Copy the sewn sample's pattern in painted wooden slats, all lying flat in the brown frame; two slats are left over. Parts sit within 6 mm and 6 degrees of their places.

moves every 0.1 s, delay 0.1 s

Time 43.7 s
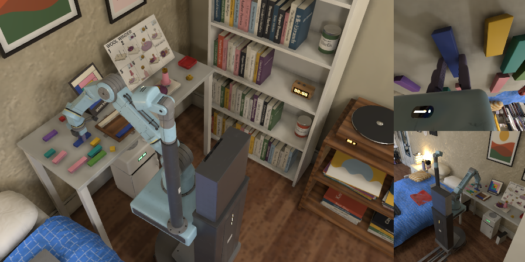C548 R355847553501600500583499445025e413742532

hold
hold
R500496500
R500489500
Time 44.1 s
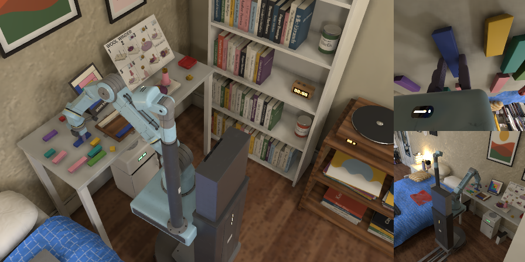C548 R355846553501600500583499445024e413741532

R503480501500505500500
R508474504500513500500
R513476506500520499500
R517486508499526499500
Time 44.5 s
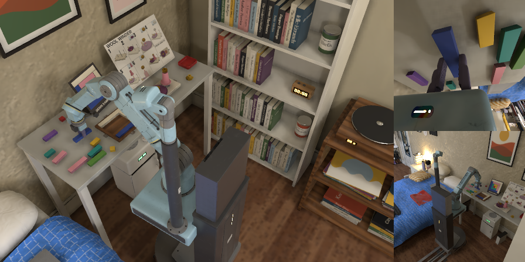C548 R358837554501600500575500434024e416737530

R521496509499531499500
R523499511500534498500
R524499511500537498500
R525499512500539498500
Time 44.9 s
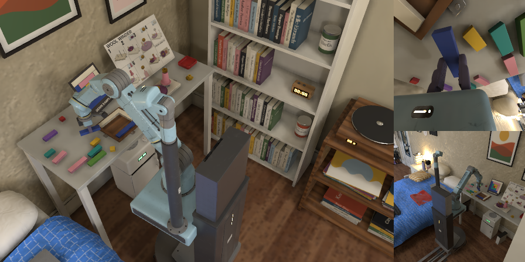C548 R368835559503600499529498404024e421731528

R526500511500538498500
R525501511500537497500
R524501511501536497500
R522503510501533497500
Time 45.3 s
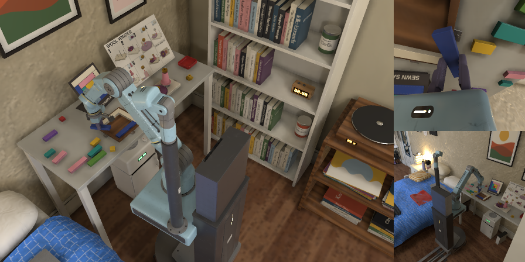C548 R379835564505600497473498404024e422729526

R518504508501528498500
R515505507500523498500
R510505505500516499500
R505506502
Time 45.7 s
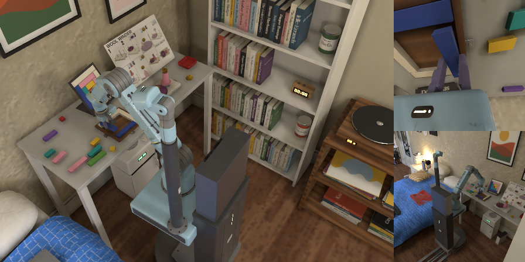C548 R386837567506600496441500419024e422729526

R501505500
hold
hold
hold
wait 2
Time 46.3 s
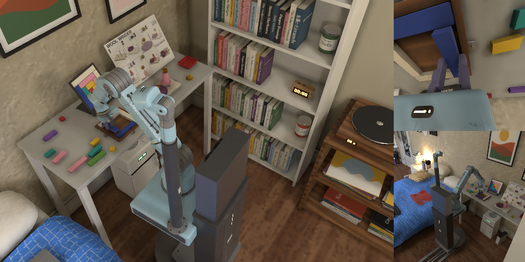C548 R386839567506600496440500420024e422730526

R500504500
R500508501501500500500
R499507501
R498504501
R498504502502500503500
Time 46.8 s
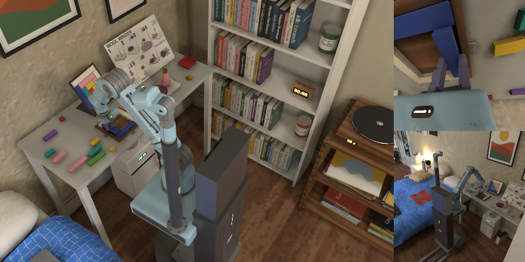C548 R386841567506600496440501420024e421731527

R499507501504500506500
R501507500504500505500
R500507499
R499505498
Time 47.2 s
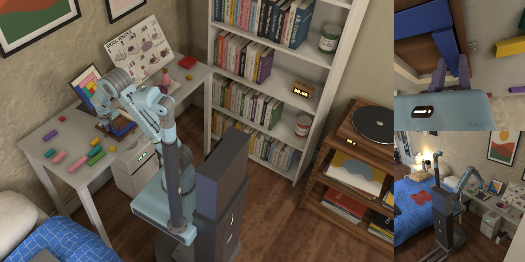C548 R386843567500600501440501420024e421731527

R498502497
R499501498
hold
hold
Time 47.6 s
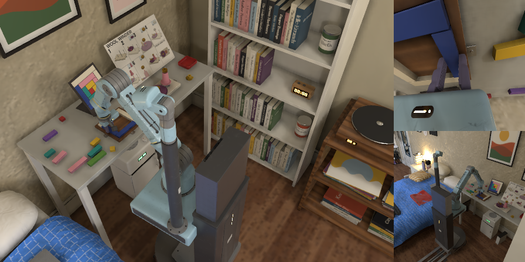C548 R385845567500600501440501420024e421731527

R500500500500500500510
R500500500500500500505
hold
hold
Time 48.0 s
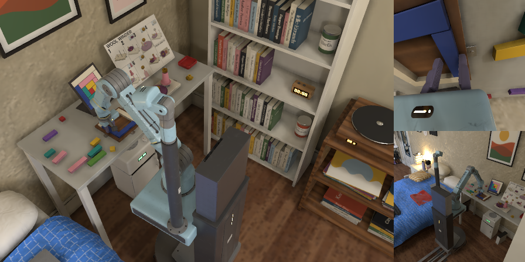C548 R385845567500600501440501420034e421731527

hold
R499500499
R499498498
R499492499
R499485498500499500500
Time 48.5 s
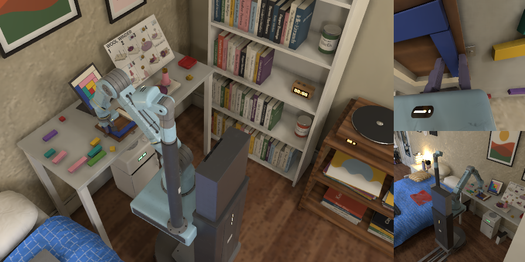C548 R385845566500600501440501420030e420731527

R495480491500492500500
R491480481500484500500
R487486472500477499500
R485494466500472499500
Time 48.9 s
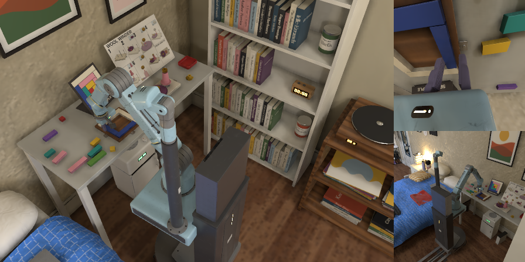C548 R383837562500600501450501413030e424727523

R482498461500468500500
R480499457499465500500
R479499455499464499500
R479500455500463500500e493500484
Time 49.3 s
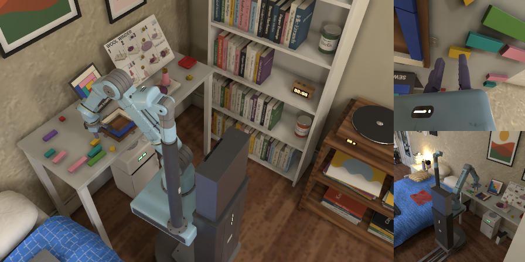C548 R375835546500600501495501400030e423725517

R479501454500463500500
R480501455500464500500
R481502459500467500500
R484504465500471500500
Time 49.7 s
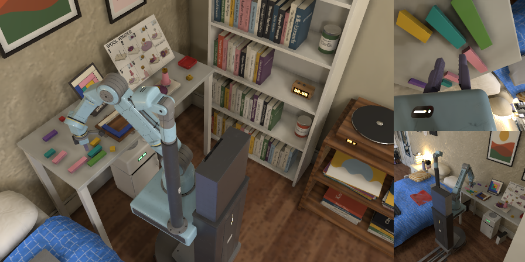C548 R366835526500600501549501413030e420725511

R486509471499476500500
R489513476499481500500
R494511487500489500500
R498507496
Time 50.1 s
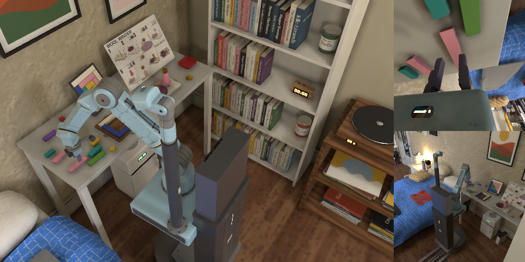C548 R359839513500600501577500437030e415728508

R500503500
hold
hold
hold
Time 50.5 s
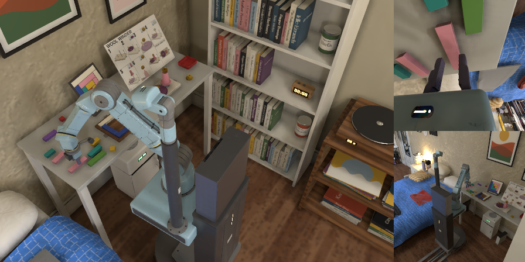C548 R359841512500600501580500440030e414729508

hold
R501505500500500500503
R501509499
R501512499
R500512499
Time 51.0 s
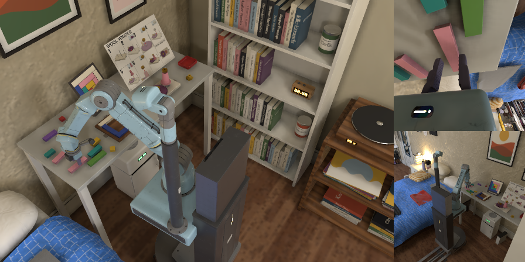C548 R359843511500600501580500440033e413730508

R499509501
R499506501
hold
hold
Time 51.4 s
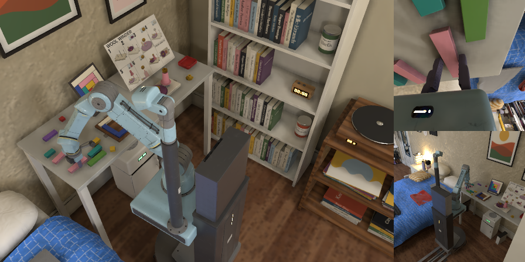C548 R359847512500600501580500440033e410733509

hold
R500500500499500500468
hold
hold
hold
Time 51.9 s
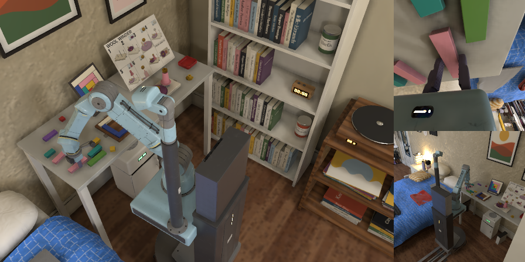C548 R359847512500600500580500439026e410733509

hold
hold
R500496500
R500489500
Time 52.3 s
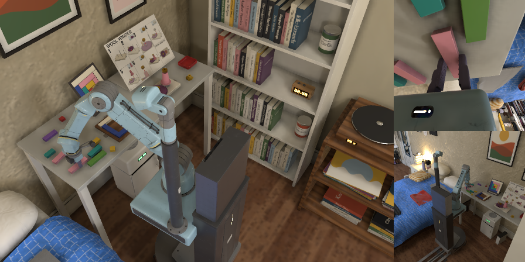C548 R359847511500600500580500440024e411732509

R503480506
R508472516501500500500
R513474527
R516486534501500499500
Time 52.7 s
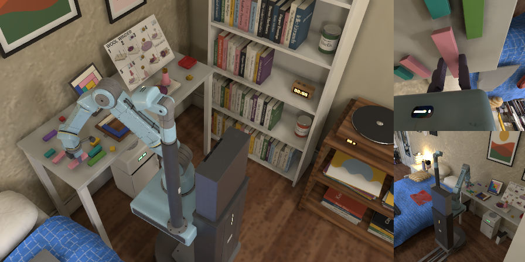C548 R361837516500600501580501440024e418726511

R519496541
R522499545501500499500
R525498550501500499500
R525499553501500499500
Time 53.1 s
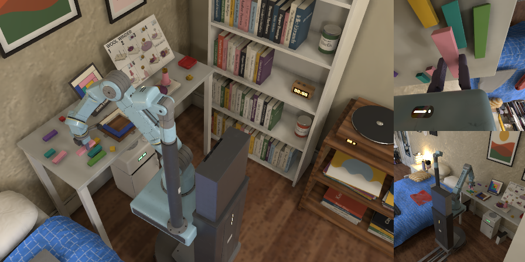C548 R369835532501600502580500440024e423725518

R525500554501500499500
R526501553502500499500
R526501553502500499500
R525501551501500499500
